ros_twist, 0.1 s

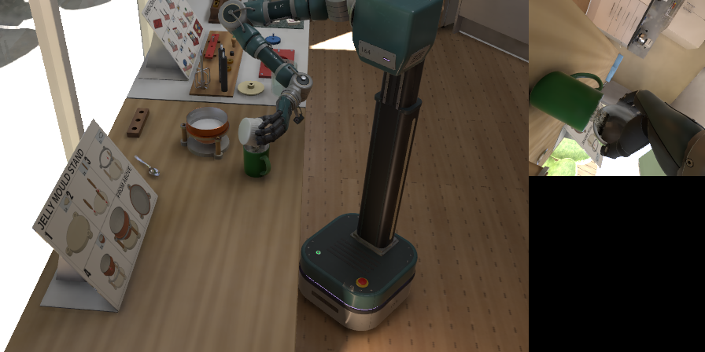R 478 -122 145, 90 -39 -20, 40 92 0, 76, tips 15 1 125, 21 92 126, 4 92 125, -12 86 122, -27 87 110. Base. Camera 1513 923 1168, -56 -54 -63, -70 71 2

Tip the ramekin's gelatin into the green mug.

twist: {linear: {x: -0.012, y: 0.009, z: 0.001}, angular: {x: -0.16, y: -0.42, z: 0.00}}
gripper: {position: 0.061}
thumb: {thumb_x: 0.000, thumb_y: 0.000, thumb_z: 0.000}
index: {index_x: 0.000, index_y: 0.000, index_z: 0.000}
middle: {middle_x: 0.000, middle_y: 0.000, middle_z: 0.000}
ring: {ring_x: 0.000, ring_y: 0.000, ring_z: 0.000}
little: {little_x: 0.000, little_y: 0.000, little_z: 0.000}
cmd_vel: {linear: {x: 0.000, y: 0.000}, angular: {z: 0.00}}
